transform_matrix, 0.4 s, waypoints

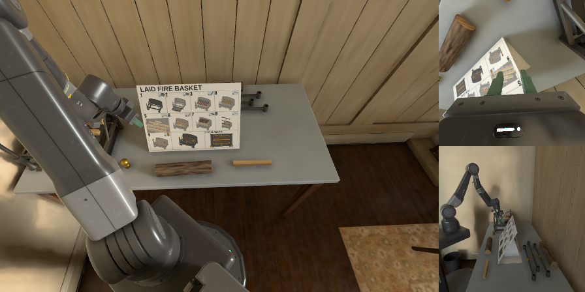R 465 -263 185, 5 -30 -95, 100 8 3, 36. Base. Camera -124 -56 809, 34 -43 -83, -78 -62 0
matrix: -0.071 0.996 0.050 0.465 0.951 0.083 -0.299 -0.263 -0.302 0.026 -0.953 0.185; gripper: 0.036
base: 0.000 0.000 0.000

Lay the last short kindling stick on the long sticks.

matrix: 0.216 0.976 -0.028 0.339 0.953 -0.217 -0.211 -0.350 -0.212 0.019 -0.977 0.170
